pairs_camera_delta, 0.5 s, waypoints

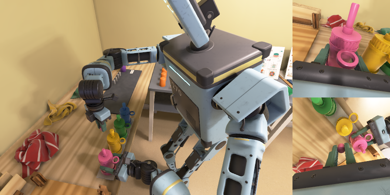R -200 134 654, 0 79 62, 77 40 -50, 19. L -183 296 672, -94 -6 35, 32 -58 75, 57. Base. Camera 718, 1 -79 -61

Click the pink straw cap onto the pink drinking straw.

R: position x=+18 y=+50 z=-66 rotation rx=-0.3 ry=-0.2 rz=+0.2 grip=-10 | L: position x=+0 y=+0 z=+0 rotation rx=-0.1 ry=+0.0 rz=+0.0 grip=-10 | base forward=+0 left=+0 turn_left=+0.0
